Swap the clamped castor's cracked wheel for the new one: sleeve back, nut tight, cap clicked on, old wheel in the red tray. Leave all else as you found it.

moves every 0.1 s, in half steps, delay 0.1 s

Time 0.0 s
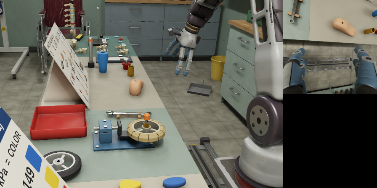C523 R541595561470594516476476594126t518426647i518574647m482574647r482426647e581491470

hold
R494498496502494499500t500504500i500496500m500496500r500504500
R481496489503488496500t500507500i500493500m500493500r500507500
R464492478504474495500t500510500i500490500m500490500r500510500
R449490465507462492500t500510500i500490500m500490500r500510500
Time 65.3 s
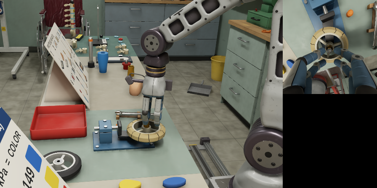C523 R514614469500600500526500597021t519481647i518518647m482519647r482482647e584500431

R496502493499554498500t500505500i500495500r500505500
R497500495500526500500t500504500i500496500m500495500r500504500
R499500498500510500500t500503498i500496498m500496498r500504498
Rt500508496i500490495m500490495r500510495
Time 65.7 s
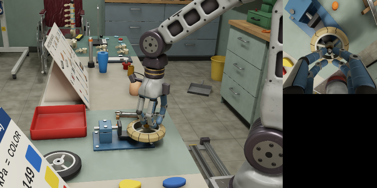C523 R514615468500600500556500583011t519486647i518514647m482513647r482487647e584500432

Rt500512494i500483491m500485492r500516492
Rt500513494i500483492m500486493r500515493
Ri500483493
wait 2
R504498507500456500500
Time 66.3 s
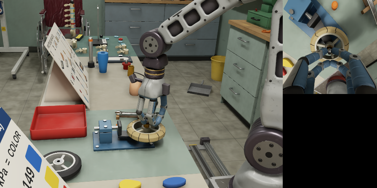C523 R514615468500600500557500582008t519488646i518511645m482506643r482495643e584500432

R505498513500408500500
R505498518500384500500
R500498518500382500500
R500500518500380500500
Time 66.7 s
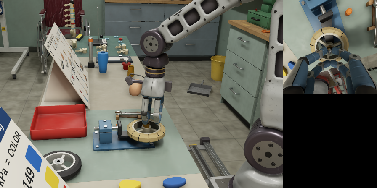C523 R514614470500600500510500599008t519487646i518512646m482506643r482495643e583500432

R498500519500380500500
R496500518500380500500
R489500514500380500500
R485500510500380500500
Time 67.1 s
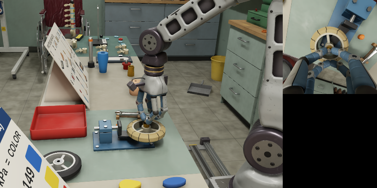C523 R513614474500600500433500575008t519487646i518511646m482506643r482495643e581501433

R484500508500380500500
R483500506501380502500
R483500502501382502500
R482500496500382500500
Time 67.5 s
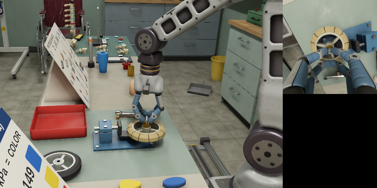C523 R510614475500600500400500501008t519488646i518511646m482506643r482495643e579501435

R484500490502380499500i501483492
R486500487500380500500
R493500481500380500500t500511496i501482492
R494500480500380500500i501481491
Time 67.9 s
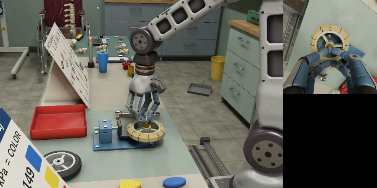C523 R506614474500600500432500427008t519489645i518513646m482506643r482495643e576501436

R497500481500380500500
R499500480500380500500
R503502483500388500500
R499500489501424502500
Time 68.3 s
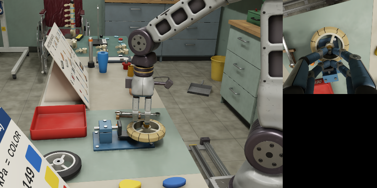C523 R506614470501600500509500400008t519488646i518512646m482506643r482495643e577501435

R497500495500464500500i501482492
Ri501482492
Ri501482492
Ri502482492
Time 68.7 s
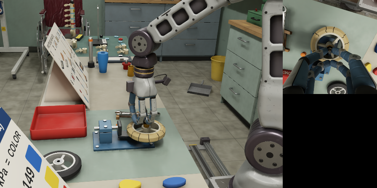C523 R506614469501600500543500410008t519488646i518512646m482506643r482495643e577501434

Ri502482492
Ri502482492
R500496500i502482492
R500488500i502482492
R498482501i502482492
R500480500t499511495i502484493m500490496r500510496
R500476500t500510496i500485493m500489496r500511496
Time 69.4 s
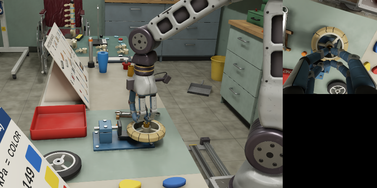C523 R506612469500600500542500409002t519491645i518509645m482506643r482495643e578501434

R500468500
R500474500t500506497i500490495m500491496r500509496
R500486500t500493503i500507503m500505503r500494503
hold
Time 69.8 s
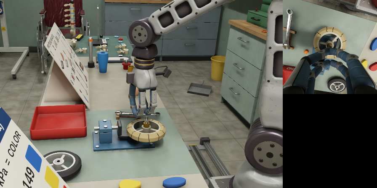C523 R506607469500600500542500409000t519495644i518505644m482506644r482495644e581501433

hold
Rr500497501
R501500502500508500500t500498500i500503500m500503500r500497500
R497500508500548500500t500495500i500505500m500506500r500494500
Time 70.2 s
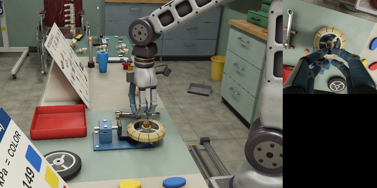C523 R506607469500600500542500409007t518489647i518511646m482511646r482489646e581501432

R497500515500592500500t500493500i500507500m500508500r500492500
R498502519500618500500
R503500519500624500500
R507500519500626500500
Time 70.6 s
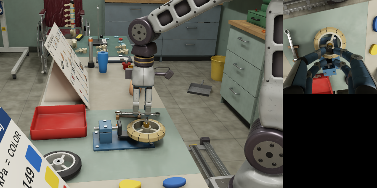C523 R505607471500600500491500400019t518482647i518517646m482518646r482483646e580501433

R511498517500626500500
R514500513500624500500
R516500510500624500500
R519500506500626500500
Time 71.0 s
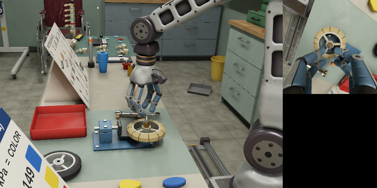C523 R507607474500600500418500443021t518481647i518518646m482519646r482481647e580501434

R519500502500626500500
R519500497500624500500
R519500493500624500500
R517500489500624500500
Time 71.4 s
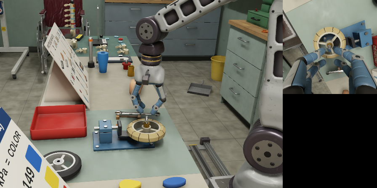C523 R511607475500600500404500527021t518481647i518519646m482519646r482481647e583500432

R513500486500626500500
R511500486500626500500
R507500483498624501500
R502500481498624501500
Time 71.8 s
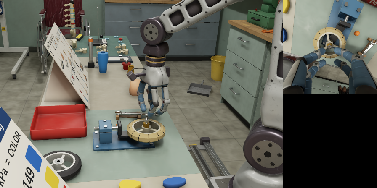C523 R514607472500600501459499591021t518481647i518519646m482519646r482481647e586500430

R499500480499626498500
R494500480499626498500
R491500482500624500500
R488500486500624500500
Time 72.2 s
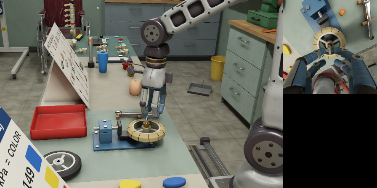C523 R514607469500600500543500590021t518481647i518519646m482519646r482481647e587500430

R484500490500626500500
R481500494500626500500
R482500496500616500500
R490500498498576501500
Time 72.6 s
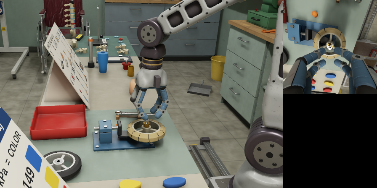C523 R511607466500600500597500525021t518481647i518519646m482519646r482481647e586500430

R496500500498532501500
hold
hold
hold
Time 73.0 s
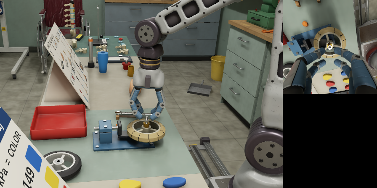C523 R509607466500600500600500491021t518481647i518519646m482519646r482481647e585500431

R500512500500502500500
R499524498
R499528498
R500524500t500502500i500499500m500499500r500502500
R500524500t500505500i500496500m500496500r500505500
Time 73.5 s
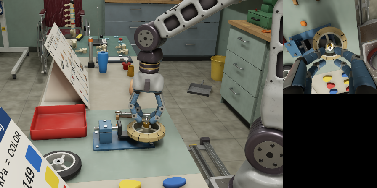C523 R509611466500600500599500490021t518481647i518519646m482519646r482481647e583500431

R500522500t500505500
R500514500t500505500i500496500m500496500r500505500
Rt500505500i500495500m500496500r500505500
Rt500505500m500496500r500505500
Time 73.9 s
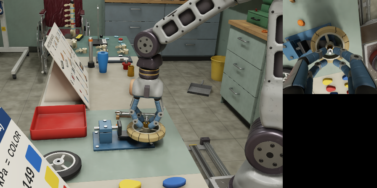C523 R509615466500600500600500490013t518486647i518515646m482516646r482485647e581501432

Rt500500499i500501500m500496500r500505500
Ri500501500m500496500r500505500
Rt500500499m500496500r500505500
Rm500495500r500505500
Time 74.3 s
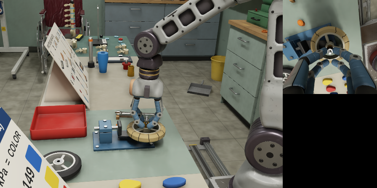C523 R509615466500600500600500490012t518487647i518515647m482511646r482491647e581501432

Rt500500501m500495500
Rm500495500
Rt500505498i500492497m500494497r500507496
Rt500512495i500484494m500486493r500516492
Rt500516493i500478490m500480489r500522488
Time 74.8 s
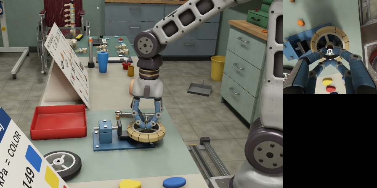C523 R509615466500600500600500490010t518487647i518513646m482507647r482495647e581501432

Ri500480491
R500500500502498499500t500514494
hold
R504500500500472500500
R512498501500428500500
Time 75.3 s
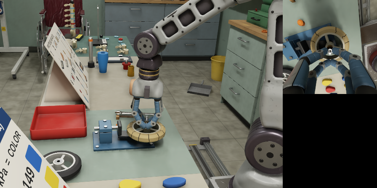C523 R509615466500600500600500491007t518489646i518512646m482507646r482496646e581501432

R516498505500392500500
R518498509500378500500
R514500511500376500500
R514500511500376500500
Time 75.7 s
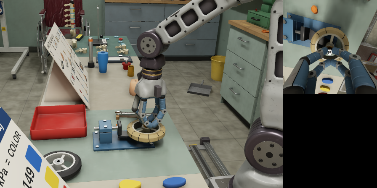C523 R512615467500600500585500552006t519489647i518511646m482507646r482496646e583500432

R514500513500376500500
R512500514500376500500
R510500515499376498500
R505500518499376498500i501484493
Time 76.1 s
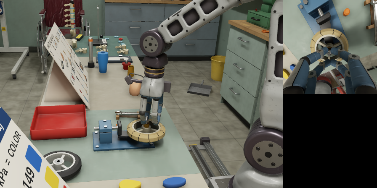C523 R513615470499600500516500599004t520489646i518510645m482507646r482496646e583500432

R500500518502376499500
R497500517502376499500
R497500515502376499500t497513494i500482492
R494500514501376497500
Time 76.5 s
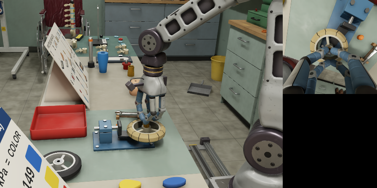C523 R512615473499600500436499576001t522491646i518508645m482507646r482496646e581501433

R492500515502376499500
R488500513502374499500
R488500511502374499500t496507496m500479489r500521489
R486500507502374499500t496506497i500483492
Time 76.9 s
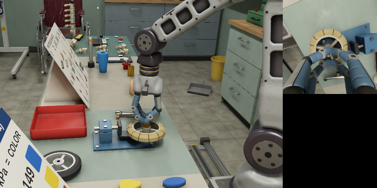C523 R509614473500600500400500501000t522498643i518508645m482507646r482496646e579501434

R486504503503374501500
R485504501501374502500
R484504499501376502500
R485502497504376503500r500522489
